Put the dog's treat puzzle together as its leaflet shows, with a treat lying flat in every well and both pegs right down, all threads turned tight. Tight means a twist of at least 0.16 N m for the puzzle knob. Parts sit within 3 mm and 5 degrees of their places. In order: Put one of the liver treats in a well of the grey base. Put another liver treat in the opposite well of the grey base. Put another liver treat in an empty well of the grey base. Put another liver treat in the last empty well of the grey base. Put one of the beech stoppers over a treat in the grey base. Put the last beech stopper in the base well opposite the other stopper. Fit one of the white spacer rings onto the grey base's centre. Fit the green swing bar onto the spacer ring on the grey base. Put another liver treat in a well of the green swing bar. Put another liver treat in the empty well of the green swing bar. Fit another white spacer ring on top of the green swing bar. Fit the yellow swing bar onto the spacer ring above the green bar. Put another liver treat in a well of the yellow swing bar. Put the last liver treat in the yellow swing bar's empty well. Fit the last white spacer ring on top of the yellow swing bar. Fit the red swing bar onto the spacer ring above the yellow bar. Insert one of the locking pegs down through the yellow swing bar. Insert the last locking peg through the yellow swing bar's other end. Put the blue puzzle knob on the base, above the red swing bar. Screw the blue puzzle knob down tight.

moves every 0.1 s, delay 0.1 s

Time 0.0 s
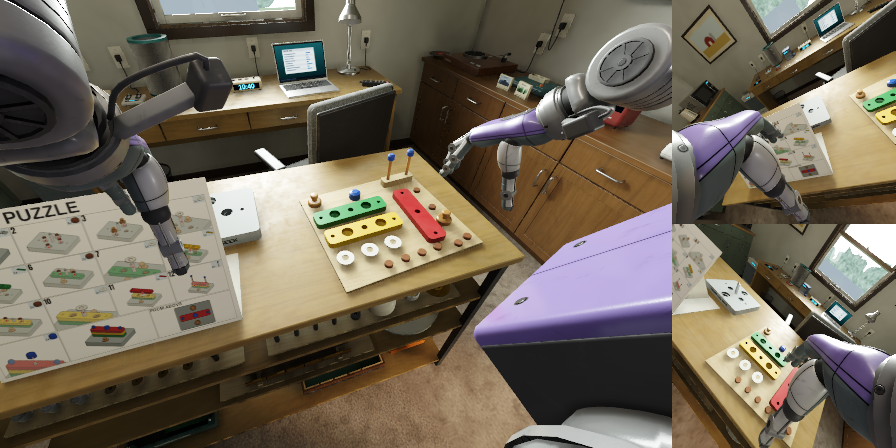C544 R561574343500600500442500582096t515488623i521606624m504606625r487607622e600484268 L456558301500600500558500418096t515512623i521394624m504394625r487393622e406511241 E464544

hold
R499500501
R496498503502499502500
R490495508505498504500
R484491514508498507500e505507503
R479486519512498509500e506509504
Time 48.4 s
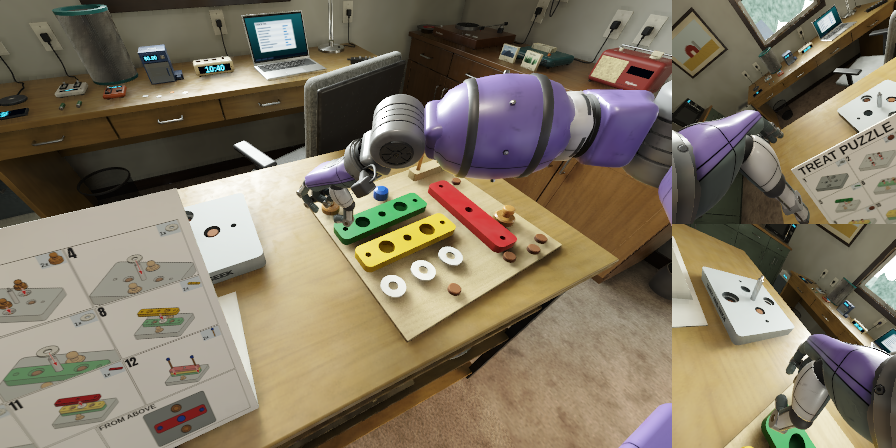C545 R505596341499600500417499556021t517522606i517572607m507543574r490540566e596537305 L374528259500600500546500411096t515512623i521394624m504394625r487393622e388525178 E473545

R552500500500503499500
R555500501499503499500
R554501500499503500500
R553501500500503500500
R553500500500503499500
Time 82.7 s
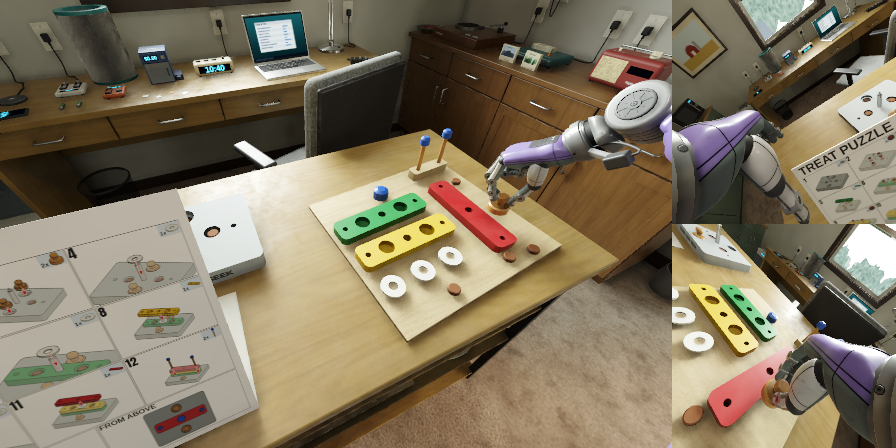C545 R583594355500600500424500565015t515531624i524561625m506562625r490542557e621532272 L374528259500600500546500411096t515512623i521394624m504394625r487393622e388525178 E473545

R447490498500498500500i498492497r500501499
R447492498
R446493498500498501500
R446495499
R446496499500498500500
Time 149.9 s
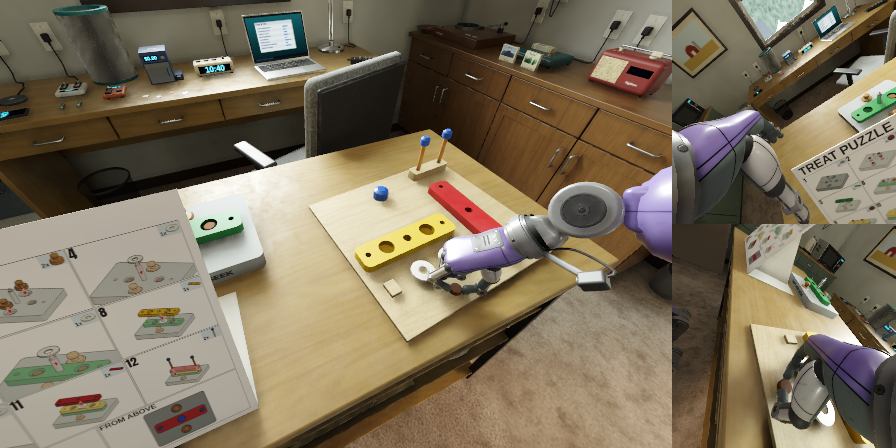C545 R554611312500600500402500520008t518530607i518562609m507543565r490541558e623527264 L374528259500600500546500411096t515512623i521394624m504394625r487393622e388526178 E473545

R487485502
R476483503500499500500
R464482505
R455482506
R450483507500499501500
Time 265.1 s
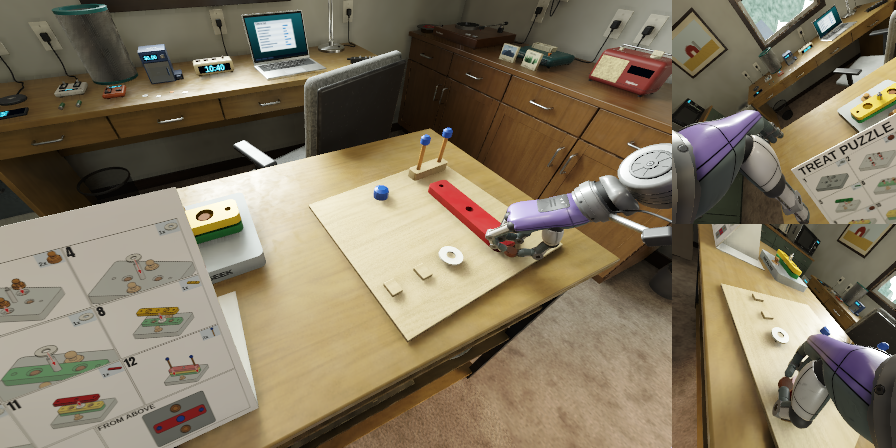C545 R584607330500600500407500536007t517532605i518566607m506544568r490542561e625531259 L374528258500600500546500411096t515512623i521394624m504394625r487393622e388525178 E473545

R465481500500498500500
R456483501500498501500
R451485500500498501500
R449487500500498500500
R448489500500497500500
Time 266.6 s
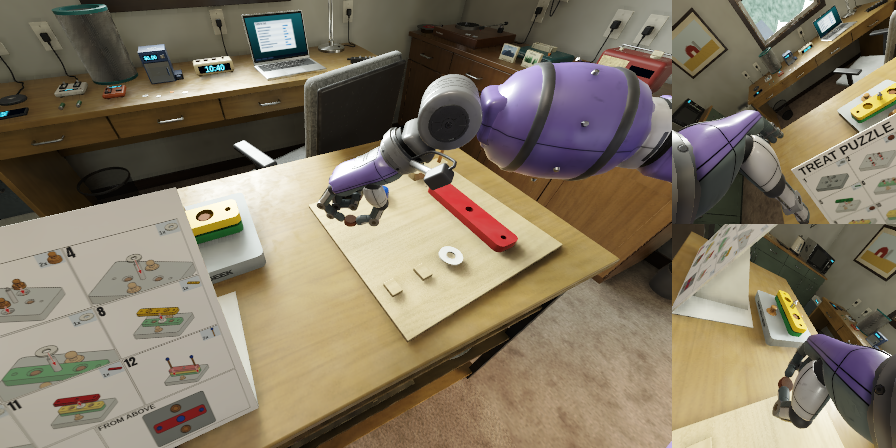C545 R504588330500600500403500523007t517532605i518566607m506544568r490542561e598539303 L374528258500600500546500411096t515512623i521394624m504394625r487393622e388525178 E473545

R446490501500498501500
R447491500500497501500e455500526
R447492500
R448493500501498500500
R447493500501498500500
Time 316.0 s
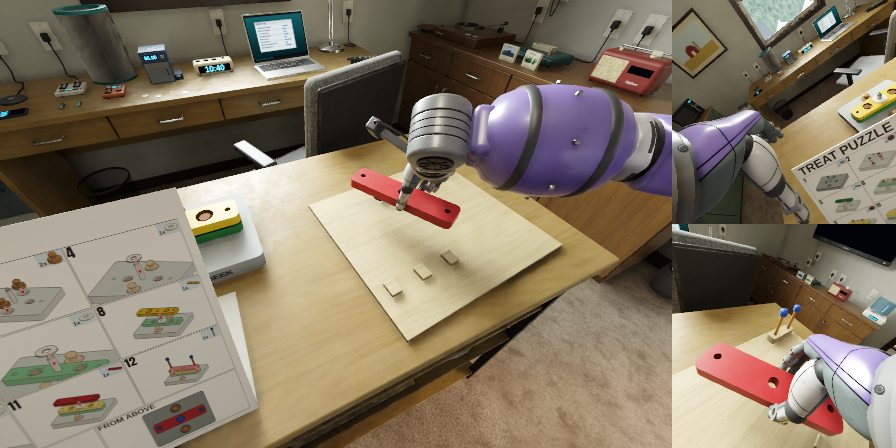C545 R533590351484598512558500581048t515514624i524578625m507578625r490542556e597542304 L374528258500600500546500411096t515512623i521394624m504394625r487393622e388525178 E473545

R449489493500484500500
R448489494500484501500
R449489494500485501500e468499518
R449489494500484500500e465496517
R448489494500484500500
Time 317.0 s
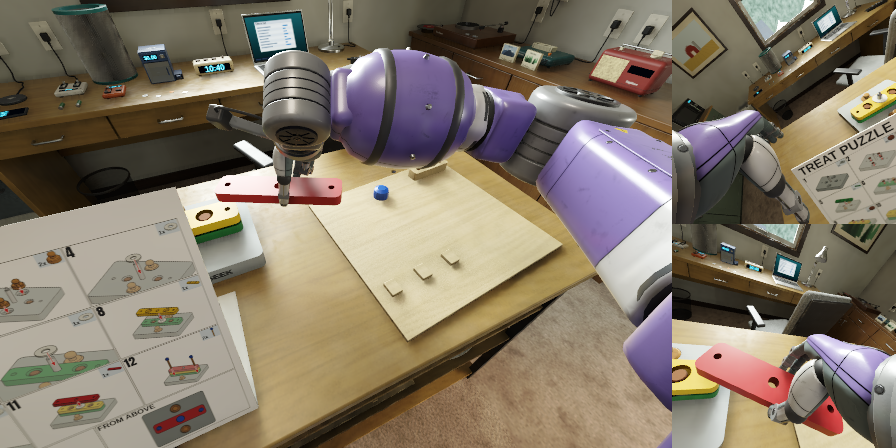C545 R476579344480598500503501600048t515514624i524578625m507578625r490542556e559542320 L374528258500600500546500411096t515512623i521394624m504394625r487393622e388525178 E473545

R448492494501484500500e461497503
R447493493500484501500e462496501
R448494493500485501500
R452497495500486501500t503523496r500501500
R457499495500487501500
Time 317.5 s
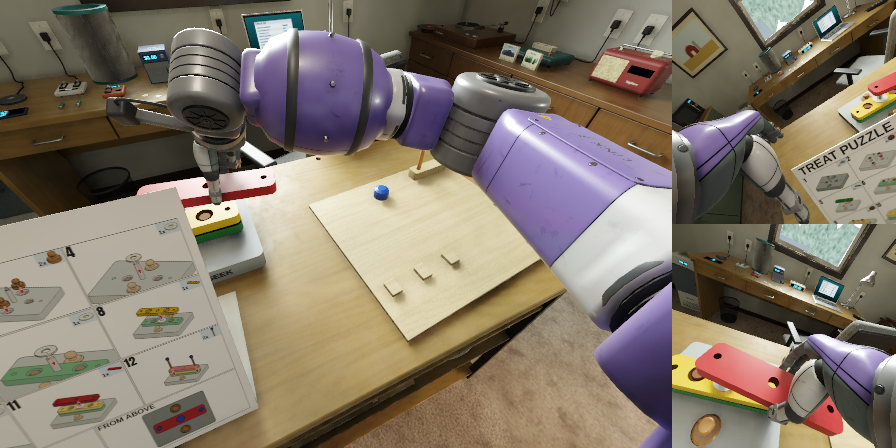C545 R448576340481598494474501596048t515514624i524578625m507578625r490542556e537540320 L374527258500600500546500411096t515512623i521394624m504394625r487393622e388525178 E473545

R465503496500489501500
R476507498501492501500
R487510499
R496511500500498501500
R500506500
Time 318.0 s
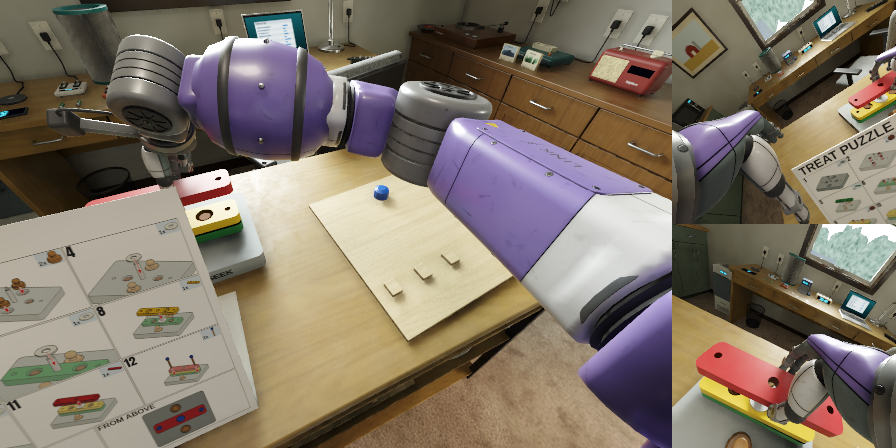C545 R434580338481598491459500591048t516514624i524578625m507578625r490543556e529543318 L374527258500600500546500411096t515512623i521394624m504394625r487393622e388525178 E473545

R501502500
hold
R500500500
hold
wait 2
R499506500e500500500
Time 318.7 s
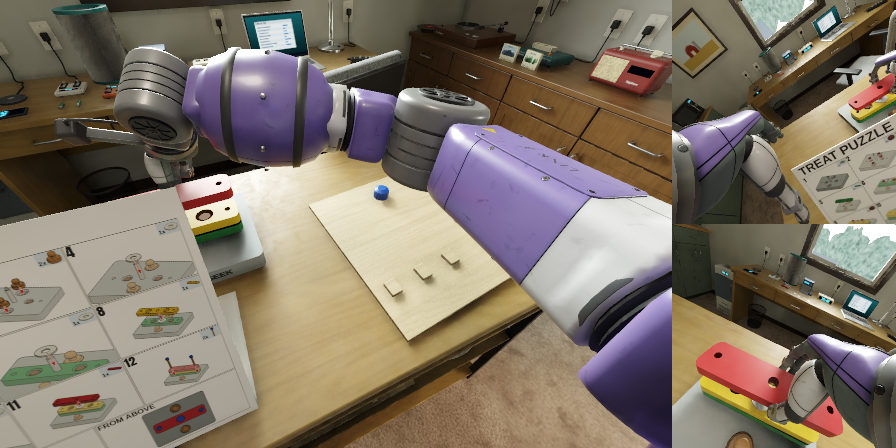C545 R434580339481598491459500591048t516514624i524578625m507578625r490543556e529543318 L374527258500600500546500411096t515512623i521394624m504394625r487393622e388525178 E473545

R499513499499500500500e500504499
R499514499e500506499
R500511500e501504500
R500510500
R500509500
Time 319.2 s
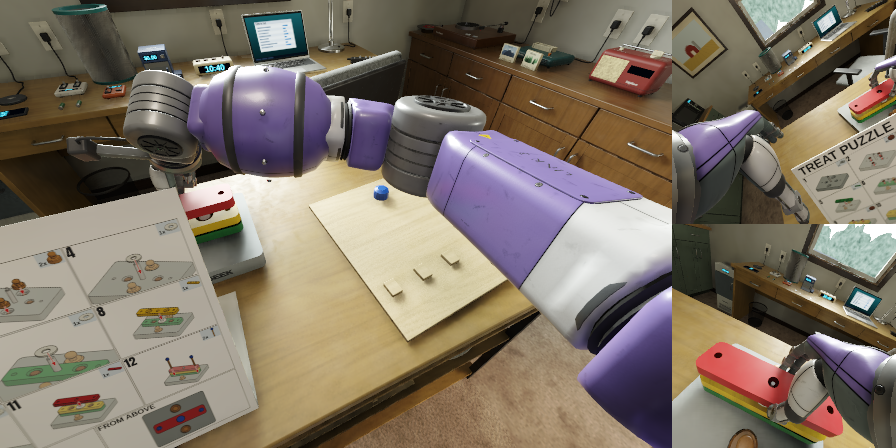C545 R434586338481598490459501591048t516514624i524578625m507578625r490543556e529545318 L374528258500600500546500411096t515512623i521394624m504394625r487393622e388525178 E473545

R500508500
R500506500
hold
hold
hold
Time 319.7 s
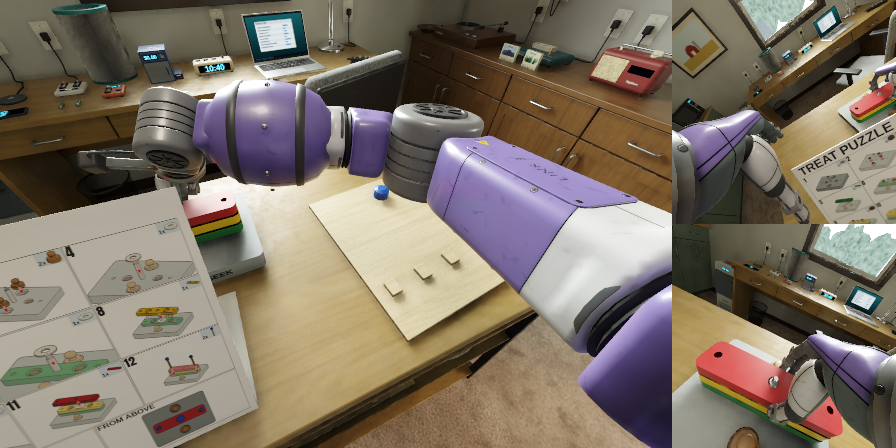C545 R434589338481598490459501591048t515514624i524578625m507578625r490543556e529547317 L374527258500600500546500411096t515512623i521394624m504394625r487393622e388525178 E473545

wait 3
Rt501524496
hold
hold
Rt501512498i499493499m500495499
R500499500t501500500i500500501m500499500
Rt500499500i500501500m500501500
R500499500t500499500i500502500m500502500
R500496500t500499500i500502500m500502500
R500492500t500498500i500503500m500503500
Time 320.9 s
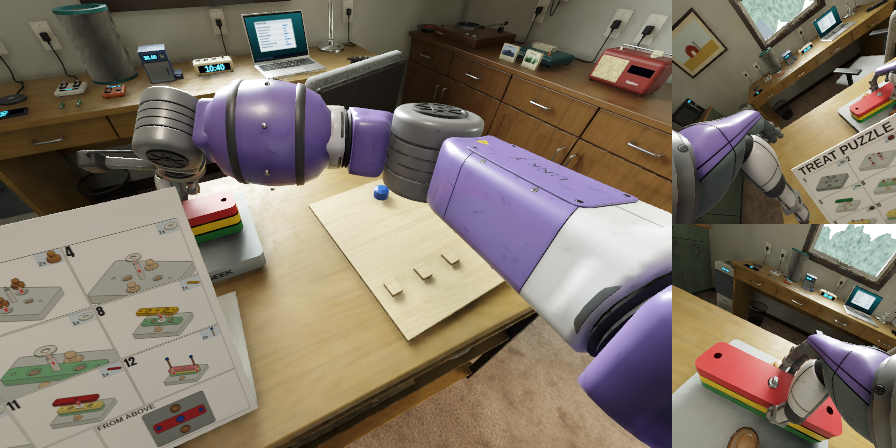C545 R434589338481598490459501591053t516512624i524580625m507580625r490543556e529547317 L374527258500600500546500411096t515512623i521394624m504394625r487393622e388525178 E473545

R500486500t500495500i500505500m500505500r500498504
R501483501t500496500r500497506
R502486506t500498500r500497507
R503490510r500499506
R504495511r500500504
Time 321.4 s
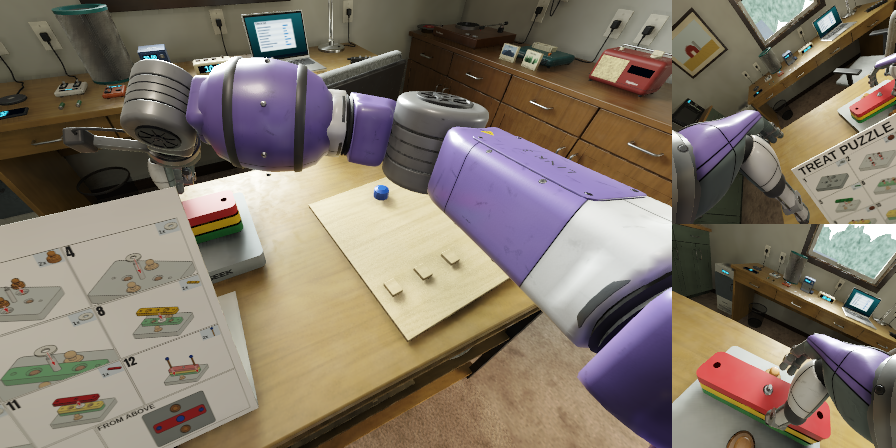C545 R434582340481598490459501591062t515508625i524585626m507585625r490540562e529543318 L374527258500600500546500411096t515512623i521394624m504394625r487393622e388525178 E473545

R503499509
R502500505r500500501
Rr500500501
hold
hold
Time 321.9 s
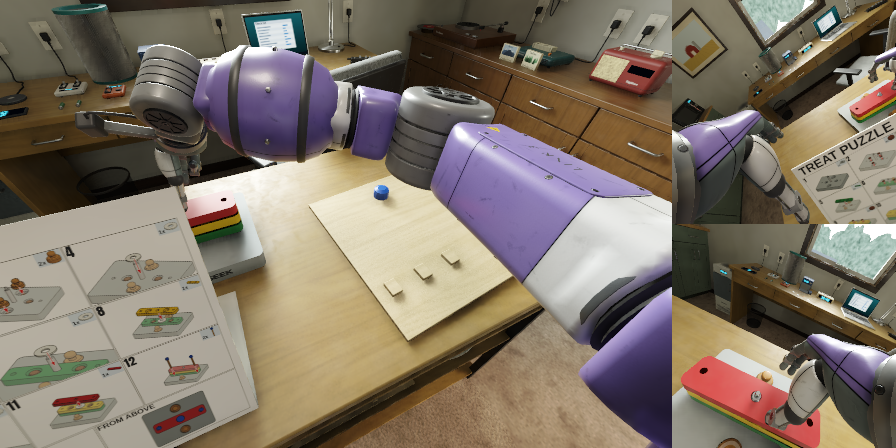C545 R435581343481598490459501591062t515508625i524585626m507585625r490540566e530543318 L374527258500600500546500411096t515512623i521394624m504394625r487393622e388525178 E473545

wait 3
Ri499501500m500499500
Rt500496501i498507501m499489498
Rt500488500i495513500m498468480
Rt500483499i494514499m499462461
Rt500485498i494513498m501474456
Ri496508498m501490471
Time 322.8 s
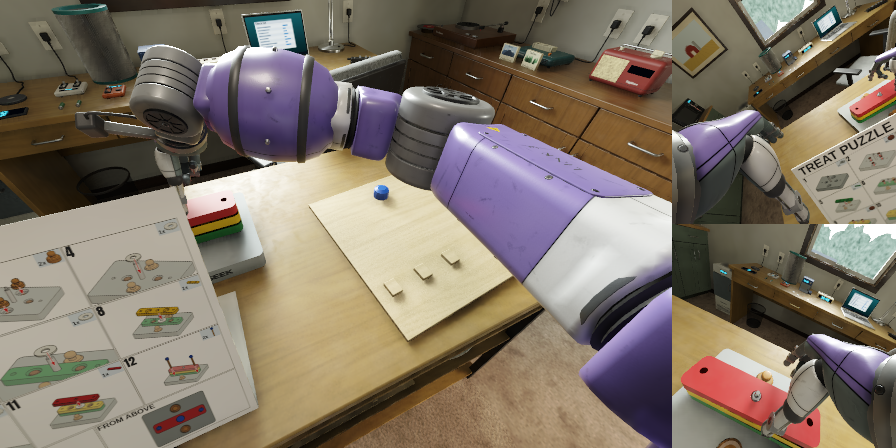C545 R435581343481598490459501591067t515491624i517602625m505545587r490540566e530543318 L374527258500600500546500411096t515512623i521394624m504394625r487393622e388525178 E473545

Rm501499489
Rm500500496
Rm500500498
R500498500t500505501i500490501
R500493500t500510501i500484501
R504488502t500512501i500485501
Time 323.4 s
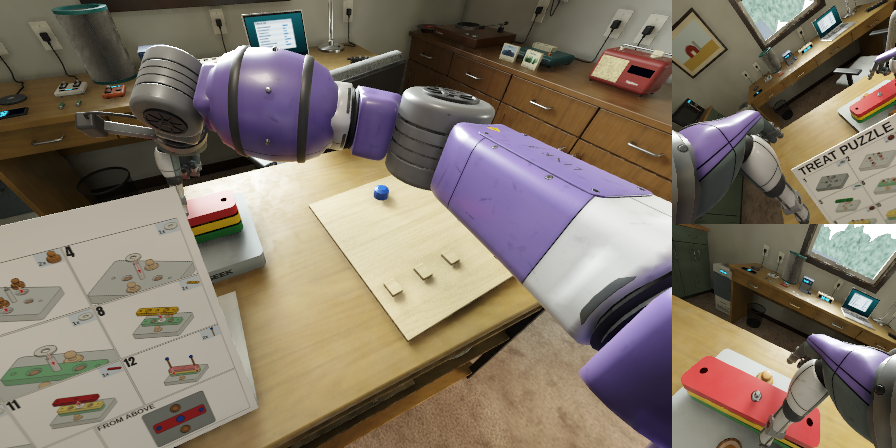C545 R435580343481598490459501591065t515491624i515599625m506544574r490540566e530543318 L374527258500600500546500411096t515512623i521394624m504394625r487393622e388525178 E473545

R511485505500501500500t500513500i500487500
R522486510500502499500t500512500i500486500e518491504
R533488515501502498500t500512500i500494500e528491505
R541490519501501498500t500511500i500495500e535494505
R545492521501502498500t500503500i500496500e537495504
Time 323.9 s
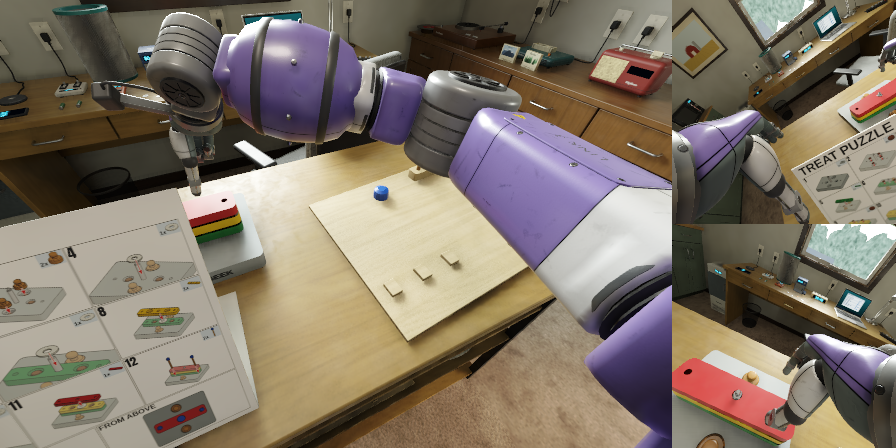C545 R447574348483598492461501592036t515510624i515580625m506544574r490540566e542539320 L374528259500600500546500411096t515512623i521394624m504394625r487393622e388526178 E473545

R547494521500502498500t500508500i500488499m500500498r500500498
R549495522501502497500t500502500i500499500m501500500r500500501
R548496521501502497500t500505500i500497500m501500500r500500501
R547497521501502497500t500499500i500505501m500500501r500500501
R548498522500502497500t500499500e534495494
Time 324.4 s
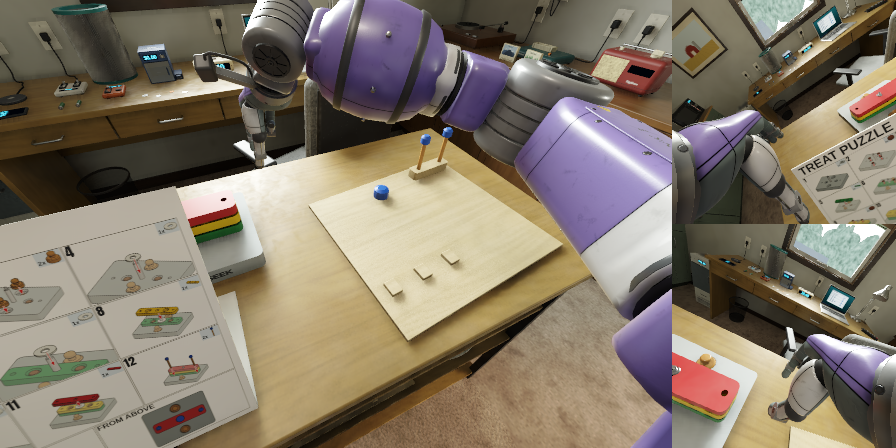C545 R473570360486599494464500593026t515518624i515573625m507544574r490540566e562538320 L374527258500600500546500411096t515512623i521394624m504394625r487393622e388525178 E473545

R548498522500502498500
R548498522501502498500
R548499522501502497500
R547499522501502497500
R548499522501502498500
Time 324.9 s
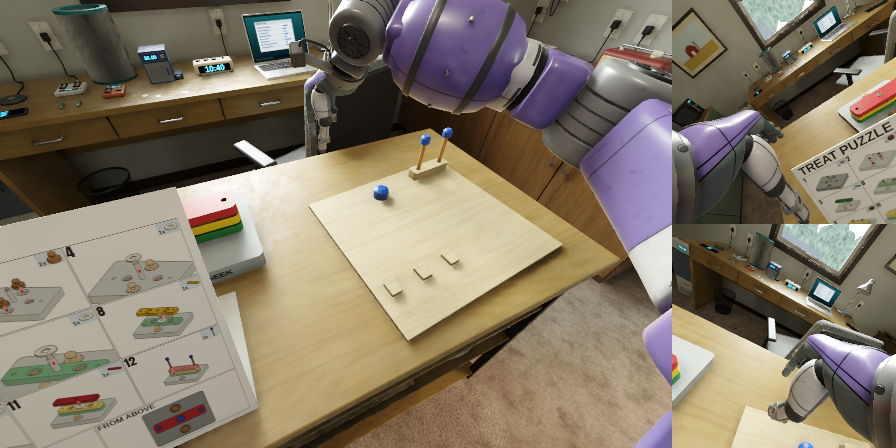C545 R502570373491600496468501595029t515516624i515577626m506544574r490540566e579537315 L374528258500600500546500411096t515512623i521394624m504394625r487393622e388525178 E473545

R549500522501502498500e524496489
R549501522501503497500
R548501522501503497500
R548501521501502498500
R549502522501502498500
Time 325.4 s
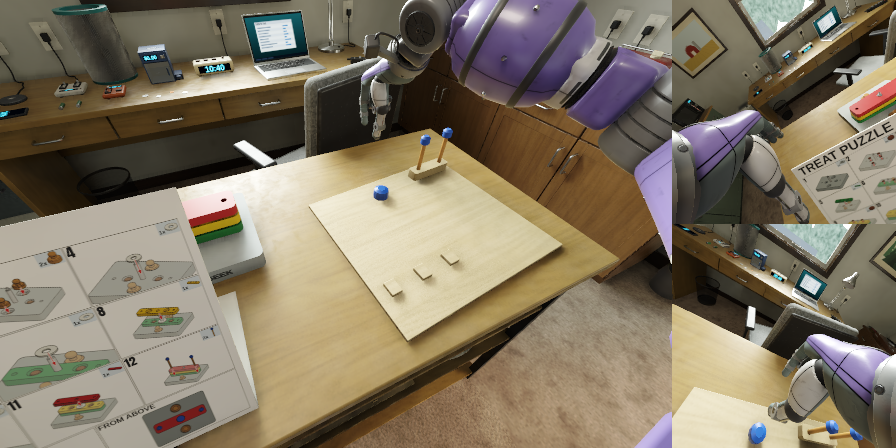C545 R529570385495600498472500596029t515516624i515577626m506544574r490540566e590537309 L374528258500600500546500411096t515512623i521394624m504394625r487393622e388525178 E473545

R549504522501502497500
R545506521501502497500
R542508519501502498500e507498495
R534511515501502498500
R524513511
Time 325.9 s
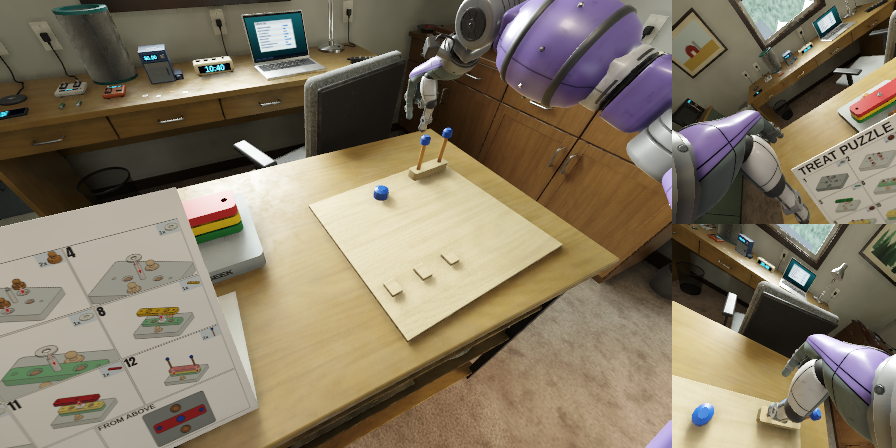C545 R552574395499600500476500597029t515516624i515577626m506544574r490540566e593537307 L374528258500600500546500411096t515512623i521394624m504394625r487393622e388525178 E473545

R513515506500501499500
R505514502
R501510500
hold
R500501500
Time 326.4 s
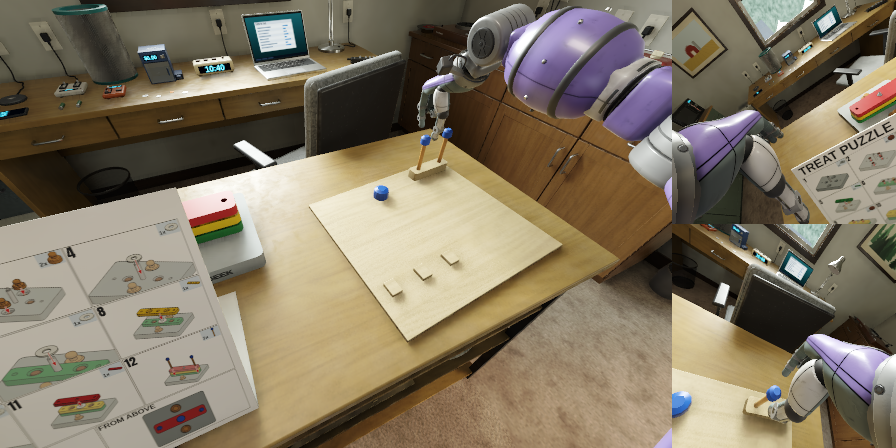C545 R556580397500600499476500597029t515516624i515577626m506544574r490540566e594538306 L374528258500600500546500411096t515512623i521394624m504394625r487393622e388525178 E473545

hold
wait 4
R500504500t500506500i500494500
R501509500
R501512500i500494500
R500513500t500505500i500494500
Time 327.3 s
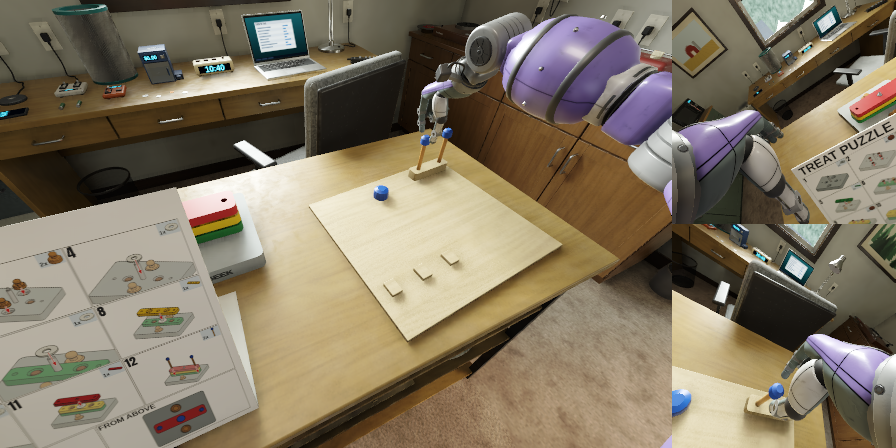C545 R556583397500600500476500597021t515521625i516571626m506544574r490540566e594539306 L374528258500600500546500411096t515512623i521394624m504394625r487393622e388525178 E473545

R500511500t500504500i500494500
R500507500t500504500i500493500
R500504500t500505500i500493500
Rt500505500i500493500
Rt499505500i500493500
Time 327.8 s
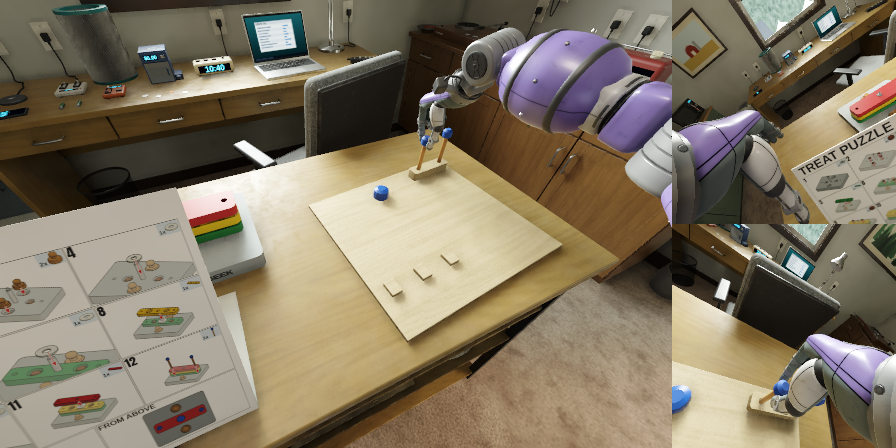C545 R556586397500600500476500597010t515527625i516562626m506544574r490540566e594541306 L374528258500600500546500411096t515512623i521394624m504394625r487393622e388525178 E473545

Rt500503499i501495498
Rt501509497i502490496m500500498r500500498
Rt501515495i502486494m500500497r500500497
Rt502516495i502486495m500500497r500500497
Rm500500497r500500497
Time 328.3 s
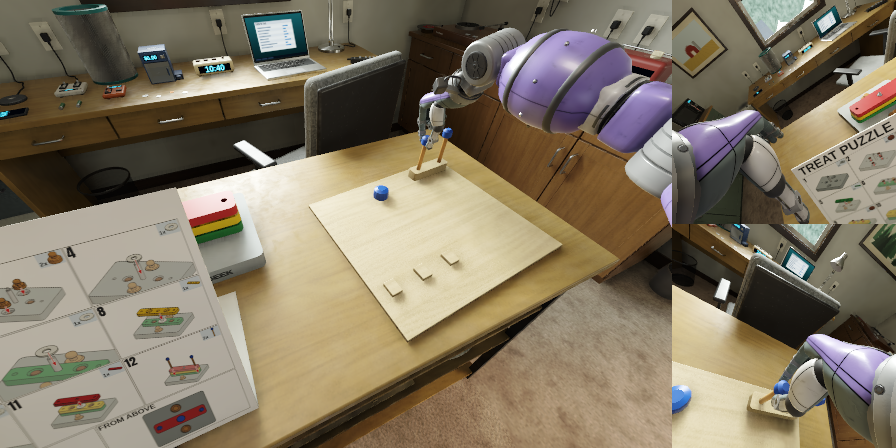C545 R556586397500600500476500597008t515528624i516560625m506544571r490540563e594541306 L374528258500600500546500411096t515512623i521394624m504394625r487393622e388525178 E473545

Rt501515496m500500497r500500497
Rt501514496m500500497r500500497
Rm500500497r500500497
R500498500
R500495500t501515496i502486495m500500497r500501497
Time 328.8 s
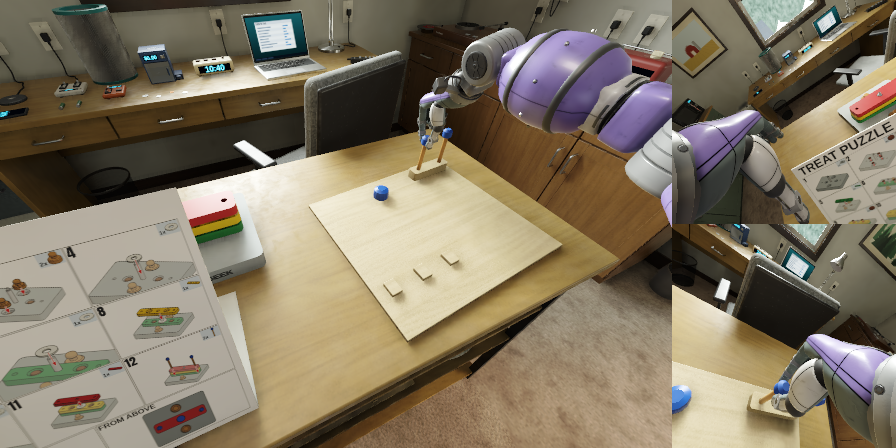C545 R556586397500600500476500597008t515528624i516560625m507544567r490540559e594540306 L374528258500600500546500411096t515512623i521394624m504394625r487393622e388525178 E473545

R500491500
R500487499m500500497
R498481499m500500497r500501499
R495475498
R484474493500498500500
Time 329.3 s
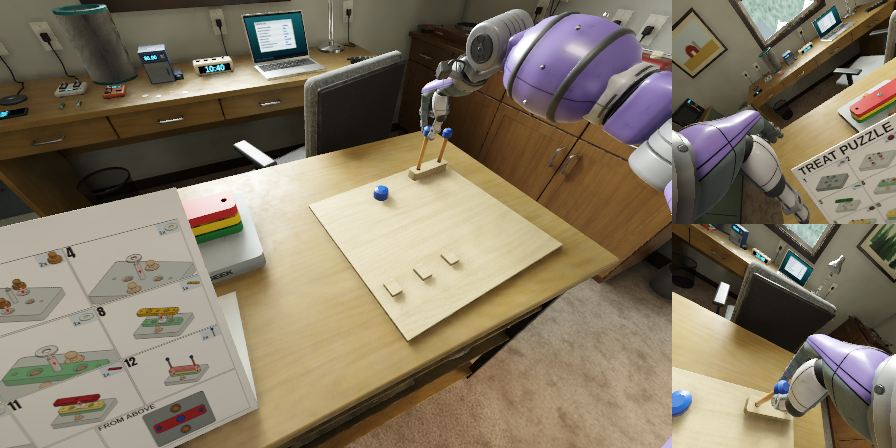C545 R554576396500600500476500597009t515528624i516560625m507544563r490542556e594538306 L374528258500600500546500411096t515512623i521394624m504394625r487393622e388525178 E473545

R473476487500497500500m500501500r500501499
R463479482500496500500
R457481479500496500500e493493505
R453484477500495500500e490493507
R452486477500495500500e488494508
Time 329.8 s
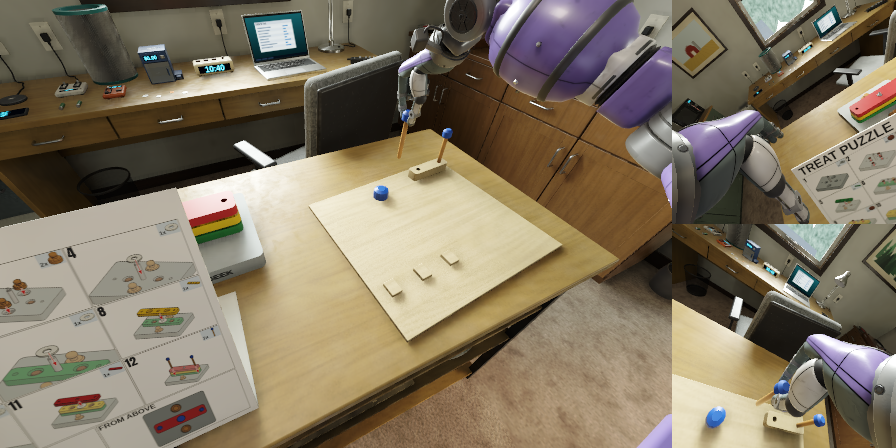C545 R535567387500600500469500595009t515528624i516560625m507545563r490543556e591535308 L374528259500600500546500411096t515512623i521394624m504394625r487393622e388525178 E473545

R452488477499495500500
R452489477499496500500
R451489477500496500500
R451491477500495500500
R451491477499495500500e474494511
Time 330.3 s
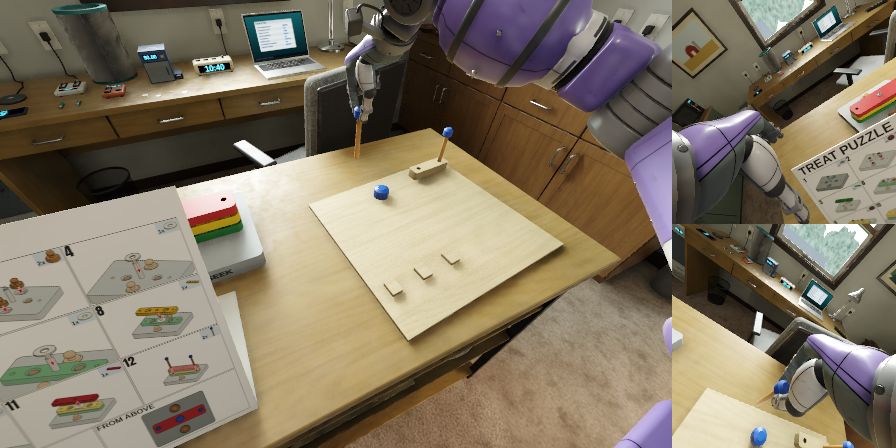C545 R509560374500600500461500592009t515528624i516560625m507545563r490543556e580533314 L374527258500600500546500411096t515512623i521394624m504394625r487393622e388525178 E473545

R452492477499495500500e473493510
R452492476500495500500e469494510
R452493476500496500500e467496509
R450494476500496501500e464493508
R451495477500495501500
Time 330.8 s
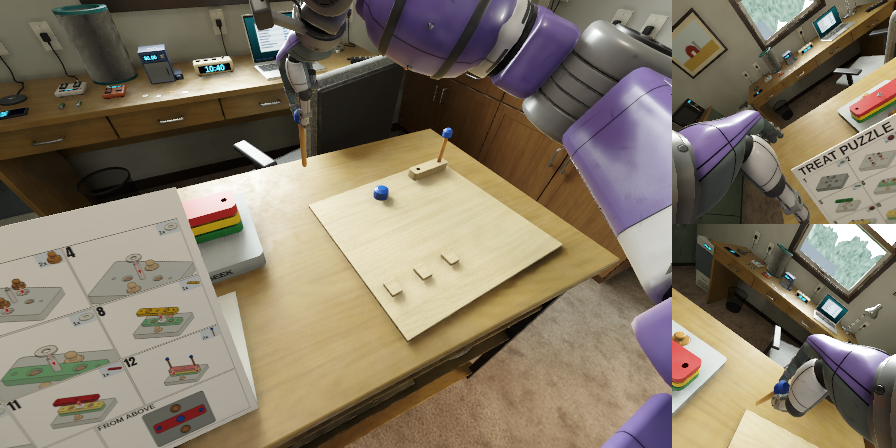C545 R479556360500600500453500588009t515528624i516560625m507545563r490543556e563530319 L374528258500600500546500411096t515512623i521394624m504394625r487393622e388525178 E473545

R451495477500495500500
R452497477500496500500
R454499478500496500500
R459501480500496500500
R467505484500497501500e474498498
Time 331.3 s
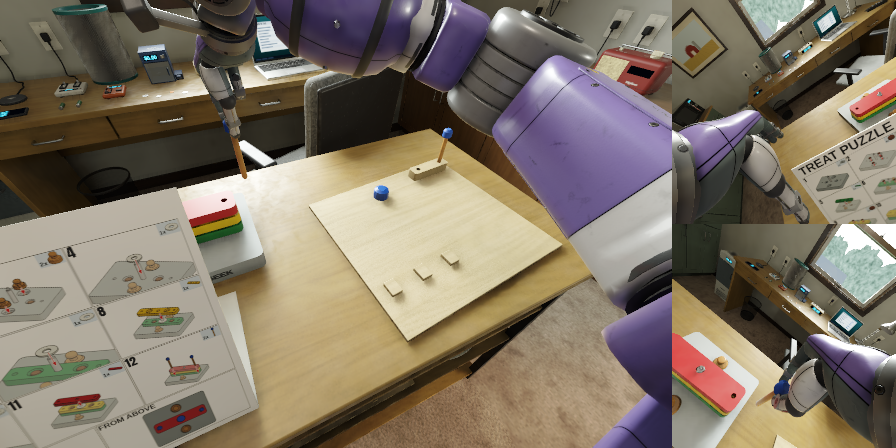C545 R455556349500600500446501584009t515528624i516560625m507545563r490543556e542528320 L374528258500600500546500411096t515512623i521394624m504394625r487393622e388525178 E473545

R478509489500498501500
R489511494
R496511498500499500500
R499507500
hold
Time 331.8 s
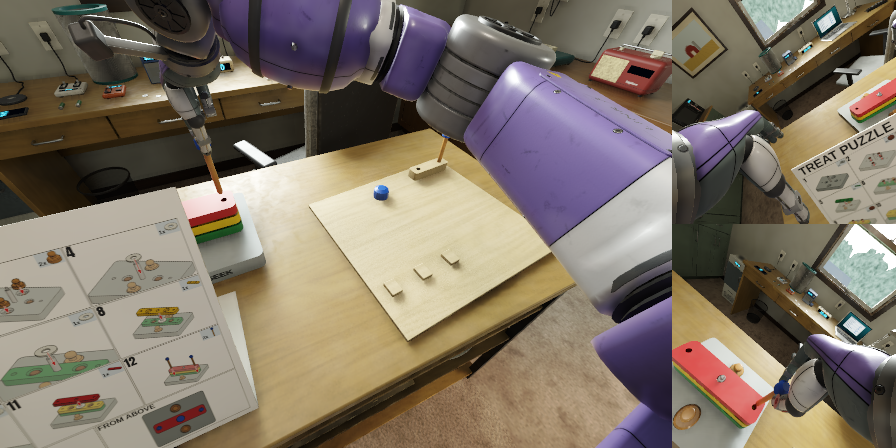C545 R450560346500600500445500583009t515528624i516560625m507545563r490543556e538529320 L374528258500600500546500411096t515512623i521394624m504394625r487393622e388525178 E473545

R500500500
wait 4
R501503499
R502505498
R502507498
R501507499
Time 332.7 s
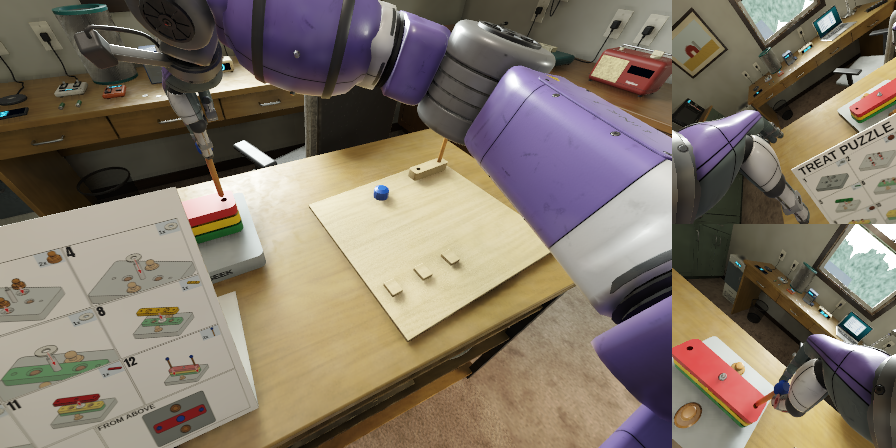C545 R451561346500600500445500583009t515528624i516560625m507545563r490543556e539531320 L374528258500600500546500411096t515512623i521394624m504394625r487393622e388525178 E473545

R500507500
R500506501
R500504500
hold
hold
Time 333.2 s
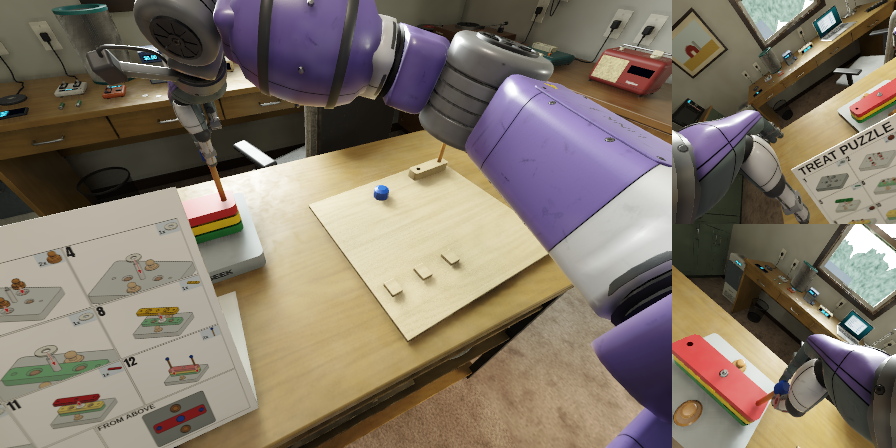C545 R451564346500600500445500583009t515528624i516560625m507545563r490543556e539532320 L374528258500600500546500411096t515512623i521394624m504394625r487393622e388525178 E473545

hold
R499504501500500499500
R499509501
R499513500500500499500
R500515500
R500518500
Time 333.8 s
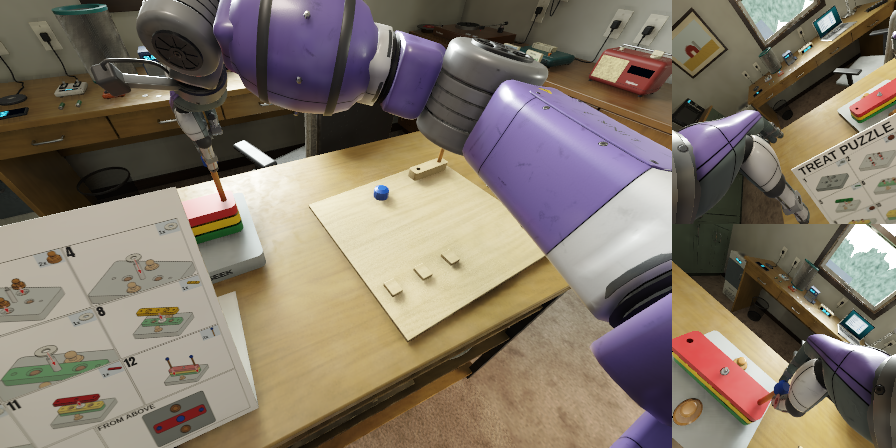C545 R451569346501600500445501583009t515528624i516560625m507545563r490543556e538535320 L374528258500600500546500411096t515512623i521394624m504394625r487393622e388525178 E473545

R500519500
R500520500e501507500
R500521500
R500520500
R500518500
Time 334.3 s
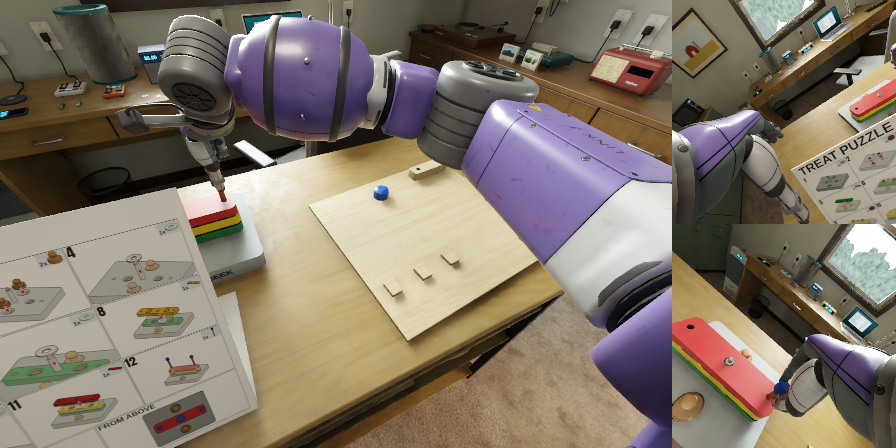C545 R451581346501600499445501583009t515528624i516560625m507545563r490543556e539540320 L374528258500600500546500411096t515512623i521394624m504394625r487393622e388525178 E473545

R500513501
R500510500
hold
R500501500
hold
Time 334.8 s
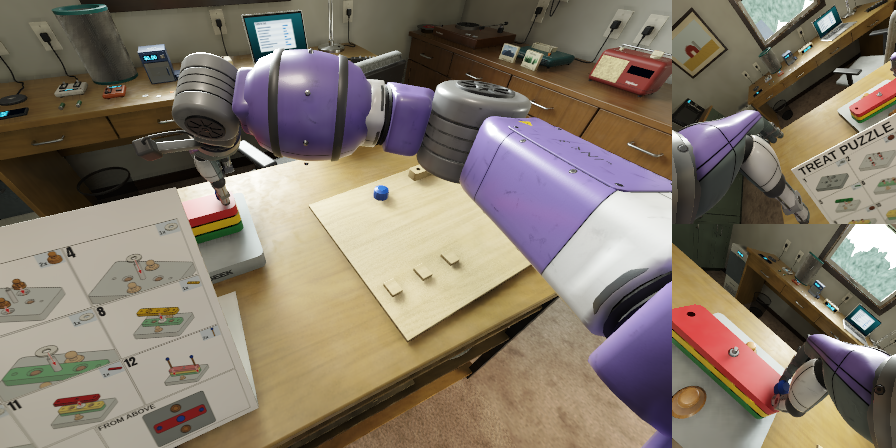C545 R451585346501600500445501583009t515528624i516560625m507545563r490543556e539542320 L374528258500600500546500411096t515512623i521394624m504394625r487393622e388525178 E473545

hold
Rt501508498i501493498
R500499500t500499500i500499500
Ri500501500
R500498500t500498500i500501500
R500494500t500498500i500502500
R501488500t500498500i500503500
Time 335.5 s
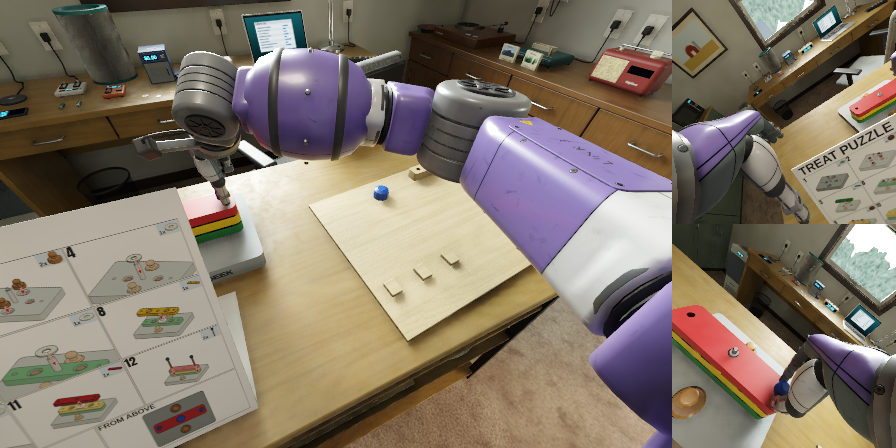C545 R451584346501600500445501583012t515526624i515562626m507545563r490543556e539542320 L374528258500600500546500411096t515512623i521394624m504394625r487393622e388525178 E473545

R505483502t500493500i500510500m500498503r500499504
R512480506499502500500t500489500i500514500m500499503r500499505
R524481512499503500500t500492500m500499507r500499506e520489502
R534484518500504500500t500497500m500499507r500499505e528489502
R542488521500506500500m499500506r500499505
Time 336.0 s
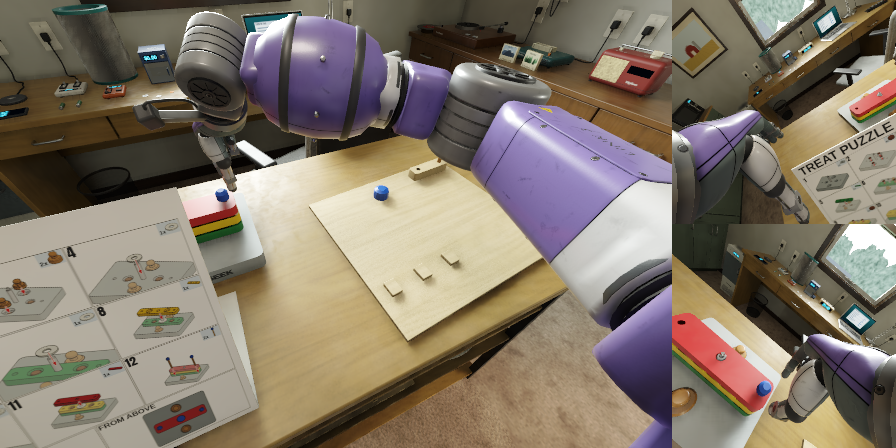C545 R459575350501600499448501585029t515516624i515576626m507543569r490542561e548537321 L374528259500600500546500411096t515512623i521394624m504394625r487393622e388525178 E473545

R547491523500506500500m499500504r500499504
R548493524500506500500
R549495525500506499500
R550496525500506499500e535497493
R548497524500506500500e535496491
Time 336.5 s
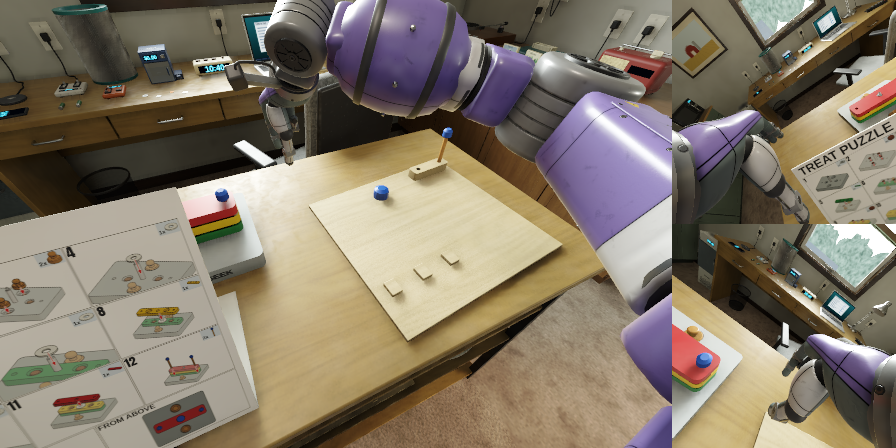C545 R487571364501600499459501591028t515517624i515577626m506543574r490540566e567536318 L374528258500600500546500411096t515512623i521394624m504394625r487393622e388525178 E473545

R549497524500506500500e533497490
R549498524500506500500
R550499525500506500500
R549500525500506500500
R549500525501506500500
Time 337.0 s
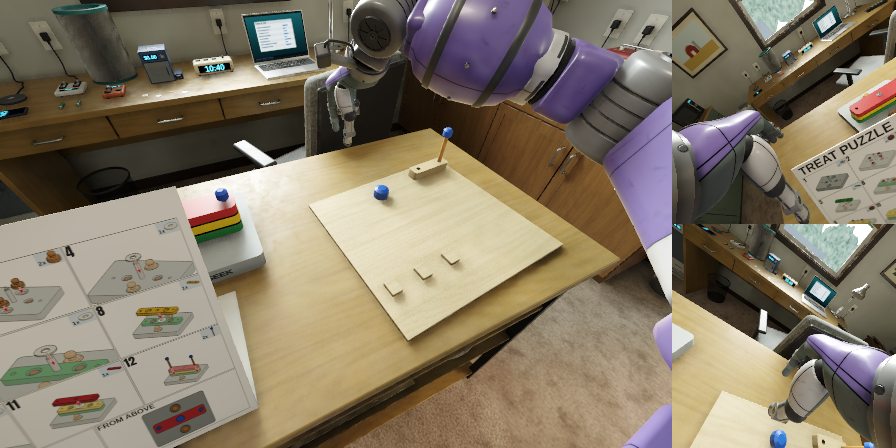C545 R511569376501600499468501595028t515517624i515577626m506543574r490540566e583535313 L374527258500600500546500411096t515512623i521394624m504394625r487393622e388525178 E473545

R549500524501506500500
R550501524500506500500e516498491
R549501524500506500500e513497492
R548501524501506500500e511498493
R549502524500507500500e507499496
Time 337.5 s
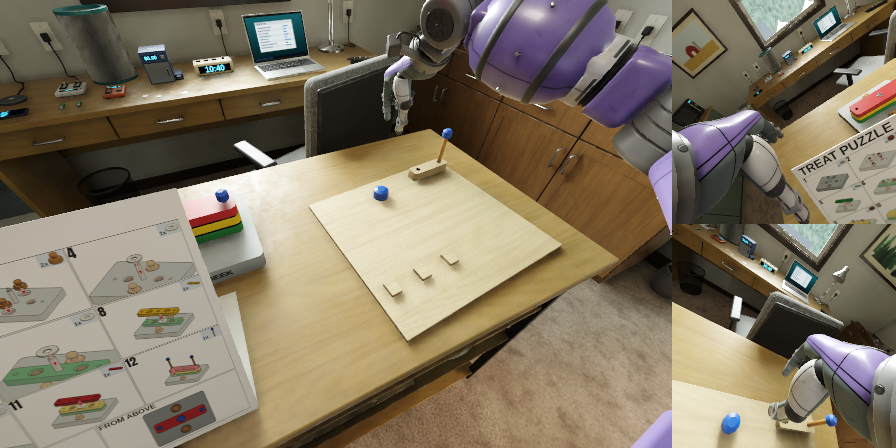C545 R538570389500600499479501598028t515517624i515577626m506543574r490540566e591536308 L374528259500600500546500411096t515512623i521394624m504394625r487393622e388526178 E473545

R549503525500507500500e504500497
R548504524501506500500
R545506522501505499500
R540509520501505499500
R529512515501504500500
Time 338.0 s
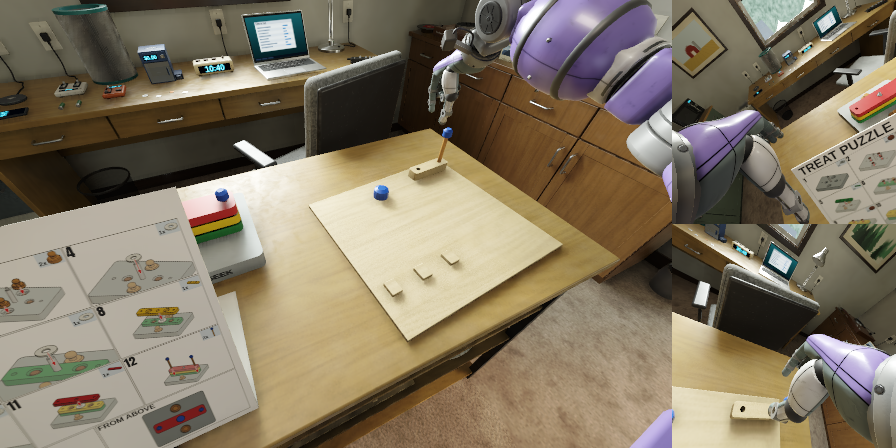C545 R566573403500600500491500600028t515517624i515577626m506543574r490540566e591536308 L374528258500600500546500411096t515512623i521394624m504394625r487393622e388525178 E473545

R520514510501503500500
R509514505
R502512502
R500507500
hold
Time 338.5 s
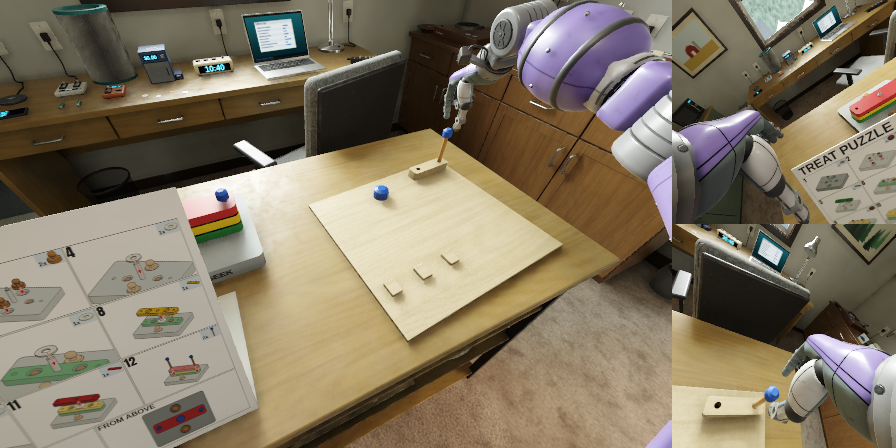C545 R571579406500600500493500600028t515517624i515577626m506543574r490540566e590538309 L374528258500600500546500411096t515512623i521394624m504394625r487393622e388525178 E473545

R500500500
hold
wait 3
R499504499t500505500i500494500
R499509499499501500500
R500513500t500505500i500494500
